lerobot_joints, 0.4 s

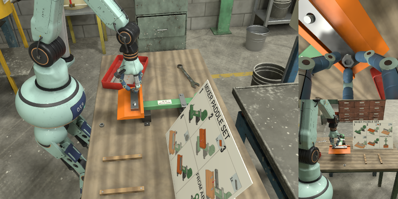R joints 2 8 124 1 40 -132, 363 -14 126, 0 0 -100, -63 78 0, 29, tips 0 -23 146, 20 11 147, -20 11 147. Torso joints 274. Base. Camera 683 -880 783, -22 75 -62, 97 24 -4
{"j1.pos": 2.2, "j2.pos": 8.0, "j3.pos": 124.2, "j4.pos": 0.6, "j5.pos": 40.0, "j6.pos": -131.7, "grip.pos": 20, "thumb_x.pos": 0.0, "thumb_y.pos": -22.7, "thumb_z.pos": 146.4, "index_x.pos": 19.7, "index_y.pos": 11.0, "index_z.pos": 146.8, "middle_x.pos": -19.6, "middle_y.pos": 10.7, "middle_z.pos": 146.6, "t1.pos": 273.9, "forward.pos": 0.0, "left.pos": 0.0, "turn_left.pos": 0.0}

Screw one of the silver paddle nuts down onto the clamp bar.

{"j1.pos": 2.3, "j2.pos": 7.9, "j3.pos": 124.2, "j4.pos": 0.9, "j5.pos": 39.9, "j6.pos": -132.1, "grip.pos": 13, "thumb_x.pos": 0.0, "thumb_y.pos": -17.7, "thumb_z.pos": 146.4, "index_x.pos": 14.7, "index_y.pos": 8.0, "index_z.pos": 146.8, "middle_x.pos": -14.6, "middle_y.pos": 8.7, "middle_z.pos": 146.6, "t1.pos": 273.9, "forward.pos": 0.0, "left.pos": 0.0, "turn_left.pos": 0.0}
